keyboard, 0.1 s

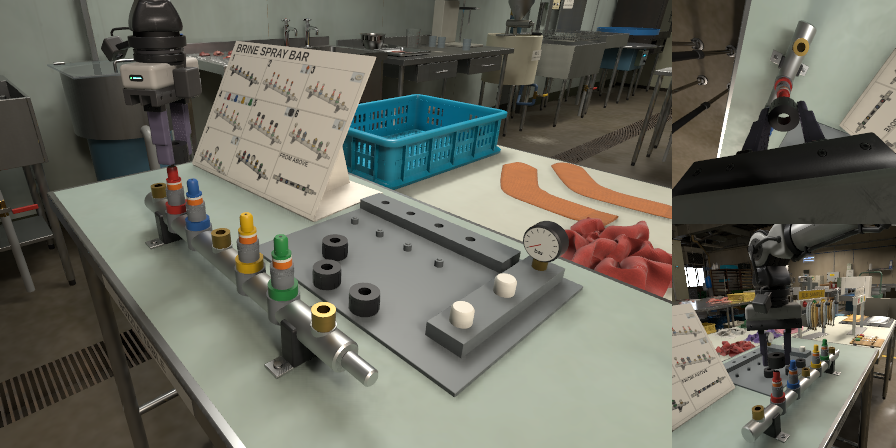R -228 194 616, 0 100 -1, 23 1 97, 37. Base. Camera 351, 0 45 89, 100 -1 0

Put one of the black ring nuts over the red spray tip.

> a4 f5 w2 x13
